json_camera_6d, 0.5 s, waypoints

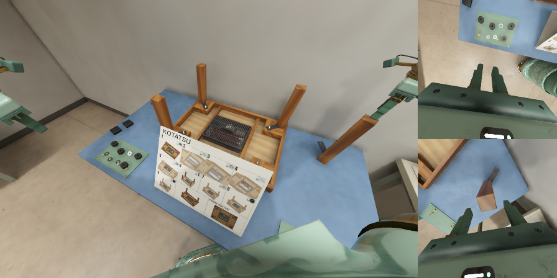R 605 -97 492, -2 64 77, 80 -45 39, 70. L -493 -37 398, -10 48 87, 87 47 -16, 21. Base. Head -15 50. Camera 639, 0 -64 -77
{"right": {"position": [0.605, -0.097, 0.492], "rotation": [-0.598, -0.622, 0.505, 0.801, -0.452, 0.392], "gripper": 0.070}, "left": {"position": [-0.493, -0.037, 0.398], "rotation": [0.488, -0.738, 0.466, 0.867, 0.472, -0.160], "gripper": 0.021}, "base": [0.000, 0.000, 0.000], "head": [-0.263, 0.871]}

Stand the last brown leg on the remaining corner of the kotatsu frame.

{"right": {"position": [0.605, -0.051, 0.549], "rotation": [-0.574, -0.631, 0.522, 0.819, -0.438, 0.372], "gripper": 0.070}, "left": {"position": [-0.493, -0.037, 0.398], "rotation": [0.488, -0.738, 0.466, 0.867, 0.472, -0.160], "gripper": 0.021}, "base": [0.000, 0.000, 0.000], "head": [-0.263, 0.871]}
